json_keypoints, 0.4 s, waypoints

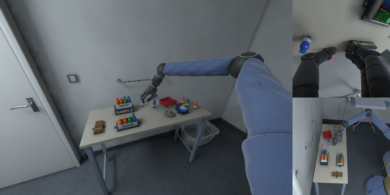R 939 -306 152, 37 27 -89, -19 96 21, 26, tips 0 -25 177, 15 24 178, -15 23 178. Base. Head -19 26. Camera 143 -37 599, 85 -29 -44, -33 -94 0
{"arm": {"points": [893.8, -338.8, 258.6, 943.1, -328.2, 147.3, 934.4, -284.0, 157.2], "thumb": [0.0, -25.1, 176.7], "index": [15.2, 23.8, 177.9], "middle": [-15.2, 23.5, 177.9]}, "base": [0.0, 0.0, 0.000], "head": [-0.334, 0.453]}

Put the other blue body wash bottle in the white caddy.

{"arm": {"points": [962.1, -447.0, 235.9, 1012.9, -459.5, 125.5, 1020.8, -414.5, 133.8], "thumb": [0.0, -24.8, 176.7], "index": [15.2, 24.1, 177.7], "middle": [-15.2, 23.1, 177.9]}}
